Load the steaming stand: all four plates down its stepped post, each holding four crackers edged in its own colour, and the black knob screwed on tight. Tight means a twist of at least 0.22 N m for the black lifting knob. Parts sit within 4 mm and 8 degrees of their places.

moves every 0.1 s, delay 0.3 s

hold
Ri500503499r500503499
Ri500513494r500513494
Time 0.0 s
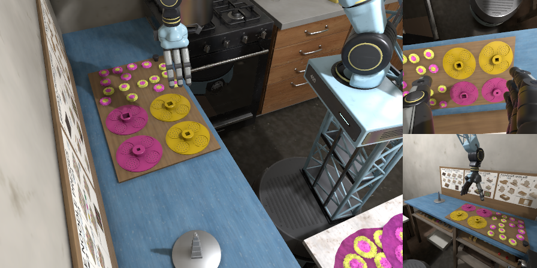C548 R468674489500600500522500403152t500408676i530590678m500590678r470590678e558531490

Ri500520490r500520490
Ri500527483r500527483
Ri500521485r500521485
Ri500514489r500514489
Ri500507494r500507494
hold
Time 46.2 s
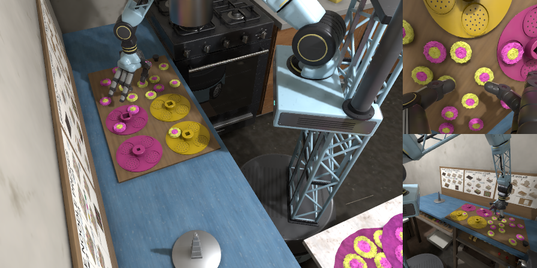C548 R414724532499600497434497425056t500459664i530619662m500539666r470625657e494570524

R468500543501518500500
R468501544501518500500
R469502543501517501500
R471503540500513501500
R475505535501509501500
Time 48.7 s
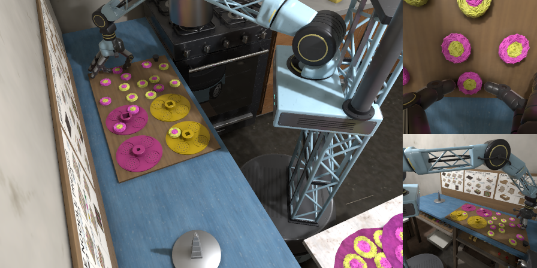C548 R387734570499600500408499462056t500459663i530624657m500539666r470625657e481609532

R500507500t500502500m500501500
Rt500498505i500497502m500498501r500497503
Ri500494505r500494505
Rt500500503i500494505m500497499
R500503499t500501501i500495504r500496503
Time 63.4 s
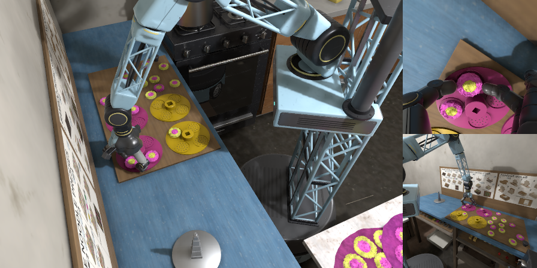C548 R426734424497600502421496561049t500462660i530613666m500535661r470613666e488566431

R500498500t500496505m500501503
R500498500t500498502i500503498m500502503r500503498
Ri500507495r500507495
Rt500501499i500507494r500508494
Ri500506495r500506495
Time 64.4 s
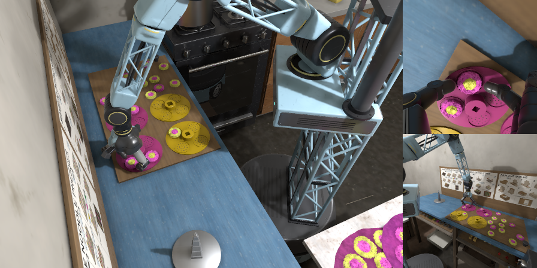C548 R426733424497600502421496561055t500459663i530620661m500538666r470621661e489565431

R489485543500498500500
R488493552500496500500
R487498556500495499500i500502498
R486500557500495499500
R487500557500494500500
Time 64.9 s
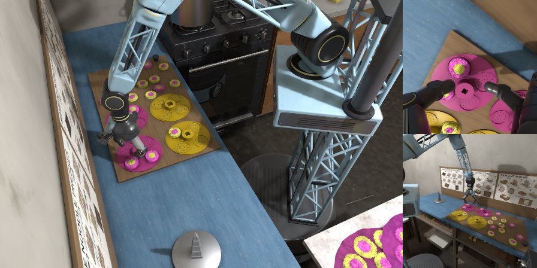C548 R423724437496600502420496559056t500459664i530623659m500539666r470624658e489559443

R487500556500494500500
R487500556500494500500
R487500556500495500500
R487500556500495500500
R486500556500494500500
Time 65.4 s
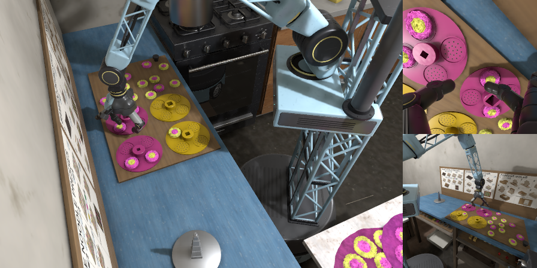C548 R415724469497600502413497549057t500459664i530623659m500539666r470623658e485561464

R487500556500494500500
R487500556500495500500
R487500556500495500500
R487500556500494500500
R487500556500494500500
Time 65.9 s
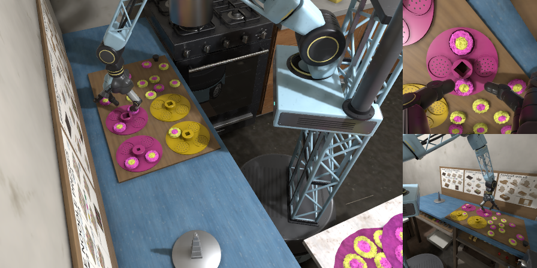C548 R408724499498600501408497540057t500459663i530623659m500539666r470623658e482566484

R487501555500495500500
R488503551500496500500
R489505544
R492505532500499501500
R495505521500499501500
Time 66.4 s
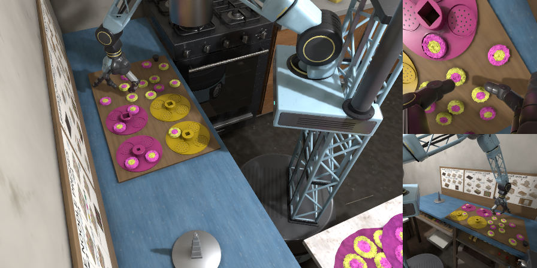C548 R402725527499600501405498531057t500459663i530623659m500539666r470623658e481574503

R498503510
hold
hold
hold
hold
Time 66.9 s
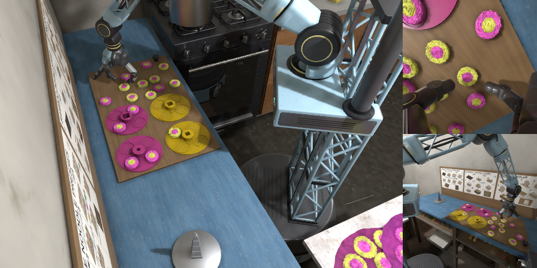C548 R399727537498600500404498529057t500459663i530623659m500539666r470623658e481579509

R502504499
R503508498
R503514498
R501517499500501500500
R500516500
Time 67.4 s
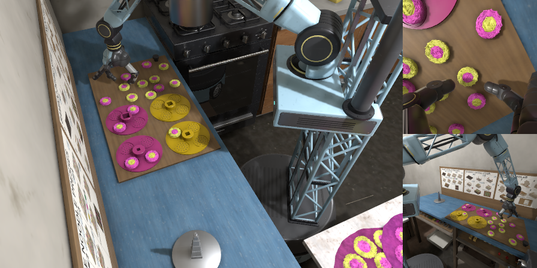C548 R400728537498600500404498530057t500459663i530623659m500539666r470623658e481579509

R500512500
R500506500501500500500
Rt500500501i500503497
R500502500
hold
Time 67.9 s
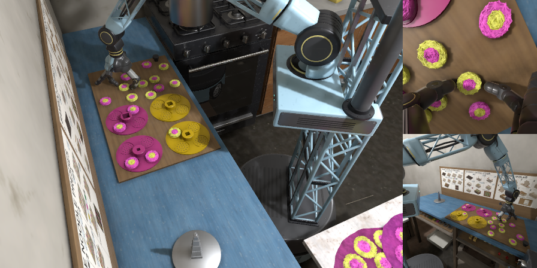C548 R400735536498600501405498530056t500459663i530623659m500539666r470623658e479584509

Rt500502498i500502498m500498497
R500505500t500505495m500495494
R500507500m500495495
R500507500m500495497
R499506500t500499503m500499500r500501499
Rt500498505i500500499m500499501r500499501
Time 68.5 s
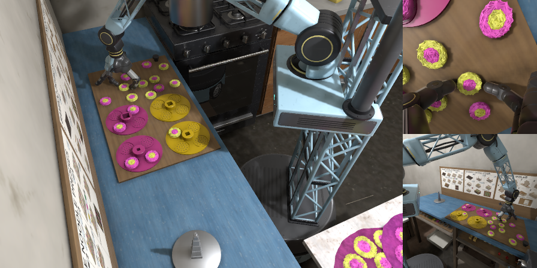C548 R400736536498600501405498530048t500463659i530622660m500535661r470623658e478584509

Ri500499501r500497502
R500504500t500501502i500499501m500497498r500497503
R500503500
R500498500i500499500r500495504
R500490499m500498499r500497503
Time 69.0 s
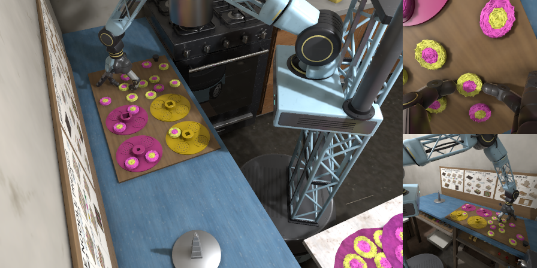C548 R400736537499600501405498530049t500462660i530619662m500535662r470620661e478585509

R503479495i500499501
R508471489t500503498i500496503m500498500r500499501
R517474477
R527483465i500498501r500501499
R533492457i500498501
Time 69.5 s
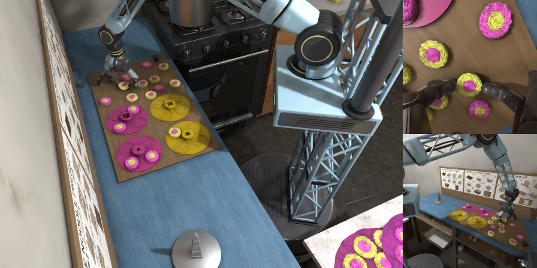C548 R401730535498600501405498530049t500462661i530618662m500534660r470617664e481578507

R534497455
R534500455
R534500455
R535499456
R535499456
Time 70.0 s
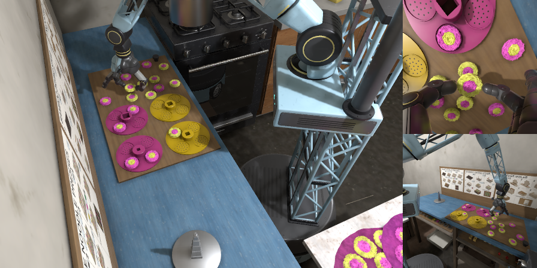C548 R418724514497600502405497530048t500463659i530613666m500534660r470615666e487562495

R534500456500500500500
R534500455
R534500455
R534500456
R534500456
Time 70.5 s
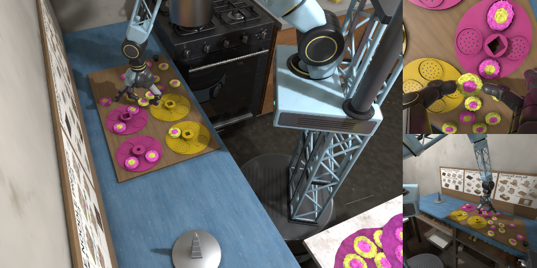C548 R436724490497600502405496530048t500463659i530613666m500534660r470614666e491553481

R534500455
R535500455
R534500456
R533501457
R533502458
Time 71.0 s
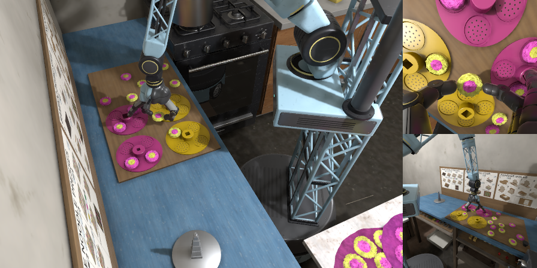C548 R452724469497600502405496530048t500463659i530613666m500534660r470614666e496547464

R529504463
R523505469
R517506479
R510505487
R505503494
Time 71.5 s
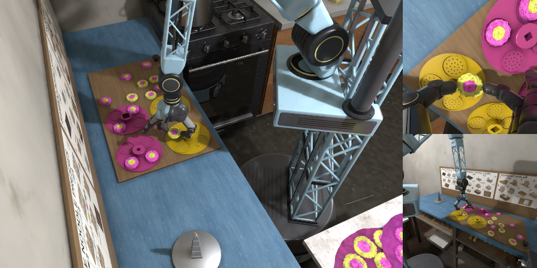C548 R469726447497600502405496530048t500463659i530613666m500534660r470614666e501545447

hold
hold
R500500500500500501500
hold
hold
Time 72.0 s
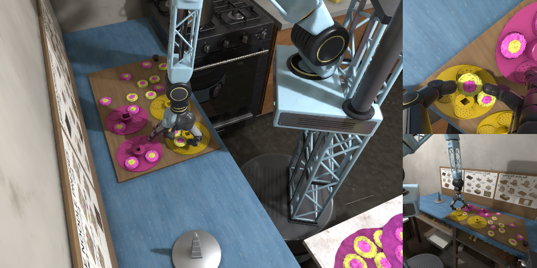C548 R472727443497600502405497530048t500463659i530613666m500534660r470614666e501546444

R502503501
R503507501
R503512501499500500500
R502515500
R501513501
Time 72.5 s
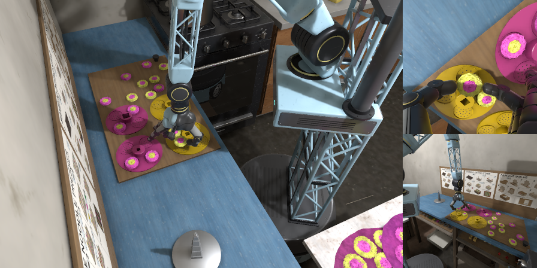C548 R472728443496600502405496530048t500463659i530613666m500534660r470614666e500547444

R500510500t500501500r500503498
R500504500m500499500r500501499
Rt500500501m500500501r500499500
Rt500499501m500501501r500499501
R500498500t500499502m500501502r500498502
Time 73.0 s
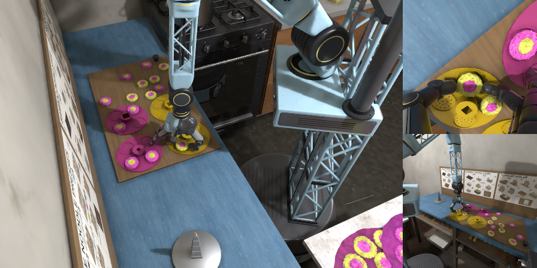C548 R473734443496600501405496530048t500463659i530613666m500534661r470616665e496551445

R500498500t500498503m500501503
R500498500t500498503m500502504r500499500
Ri500506496m500502503r500506495
R500499500i500509494r500509492
Ri500509493r500509493
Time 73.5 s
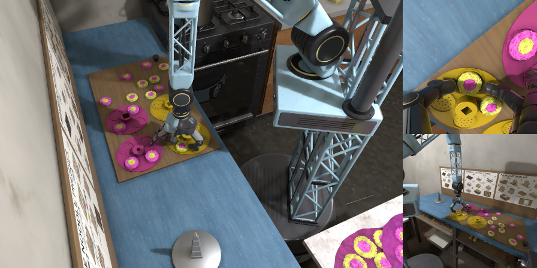C548 R473734443496600501405496530053t500461663i530613666m500537664r470613667e496551445

Rt500500499r500506495
R500499500t500499500i500503497
R500493500i500504496
R499486502i500505496r500503497
R493480510i500503497
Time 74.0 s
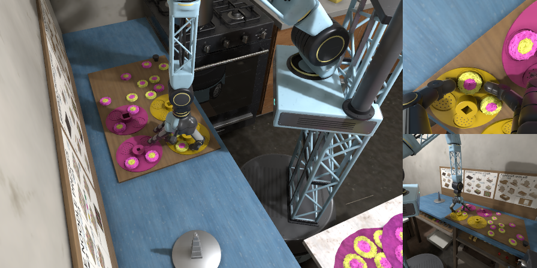C548 R473733443496600501405496530055t500460664i530621661m500538666r470622659e496550445

R485480520i500504496
R475485531500502500500i500502498r500505496
R469492538500504499500i500501499
R465497541500504499500r500503497
R465500542500504500500
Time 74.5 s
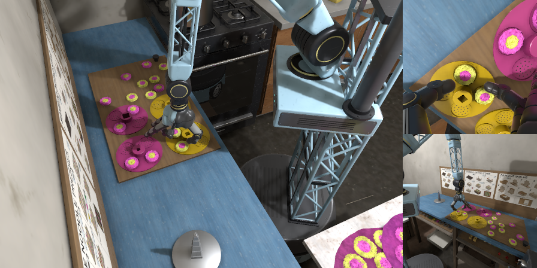C548 R469725449496600501405496530056t500459664i530624657m500538666r470621660e501544452

R466501542500505500500
R467500542500505500500
R466500543500505500500
R466500543500505500500
R465500542500505500500
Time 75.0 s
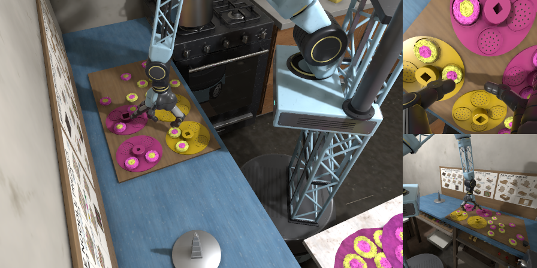C548 R449724472497600501408497539056t500459664i530624657m500538666r470625656e495548468

R465500541500505501500
R466500542500505501500
R466500543501505500500
R466501542501505500500
R466502540500504500500
